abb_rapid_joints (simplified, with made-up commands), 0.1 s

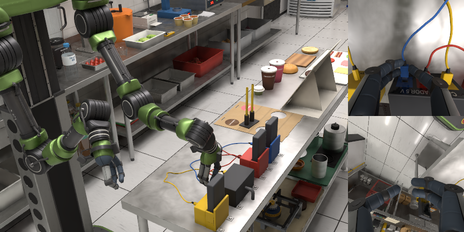R joints -10 8 128 -38 -96 -128, 539 -220 220, 31 0 -95, -55 82 -18, 20, tips 0 -19 129, 12 18 131, -12 18 131. L joints -14 33 64 -36 -100 -88, 652 129 49, -2 -8 -100, 12 99 -8, 10, tips 0 12 144, 12 -13 146, -12 -17 146. Torso joints 705. Base. Camera 1276 -904 965, -53 71 -47, 82 56 -7
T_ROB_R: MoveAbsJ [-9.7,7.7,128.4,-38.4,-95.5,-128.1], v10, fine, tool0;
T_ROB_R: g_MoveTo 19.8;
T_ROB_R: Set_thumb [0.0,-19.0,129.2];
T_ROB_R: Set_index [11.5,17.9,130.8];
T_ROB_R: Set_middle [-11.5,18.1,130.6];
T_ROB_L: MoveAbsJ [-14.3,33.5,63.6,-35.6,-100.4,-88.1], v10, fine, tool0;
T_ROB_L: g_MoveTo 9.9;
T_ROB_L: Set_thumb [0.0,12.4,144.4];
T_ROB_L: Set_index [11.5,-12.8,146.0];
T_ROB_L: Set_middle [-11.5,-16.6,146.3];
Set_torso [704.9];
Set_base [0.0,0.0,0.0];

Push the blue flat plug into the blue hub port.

T_ROB_R: g_MoveTo 20.1;
T_ROB_R: Set_thumb [0.0,-18.8,129.0];
T_ROB_R: Set_index [11.5,18.1,131.0];
T_ROB_R: Set_middle [-11.5,18.2,130.5];
T_ROB_L: MoveAbsJ [-14.0,35.5,60.0,-35.5,-99.0,-87.5], v150, fine, tool0;
T_ROB_L: g_MoveTo 0.0;
T_ROB_L: Set_thumb [0.0,0.6,139.3];
T_ROB_L: Set_index [11.5,-5.1,142.5];
T_ROB_L: Set_middle [-11.5,-5.8,142.5];
Set_base [0.0,0.1,0.0];
